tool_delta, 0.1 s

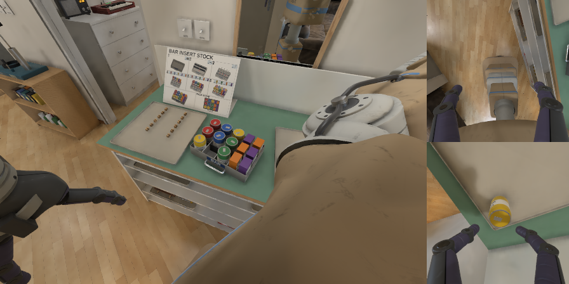R 577 480 471, 19 96 20, -74 1 68, 66, tips 0 -42 146, 0 40 147. L -220 299 70, 0 100 0, 64 0 77, 126, tips 0 75 146, 0 -74 147. Base. Head -50 48. Camera 609, 0 75 67, 100 0 0

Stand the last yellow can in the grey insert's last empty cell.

R501501504500500500501t500500500i500500500 L500500500 B500500500
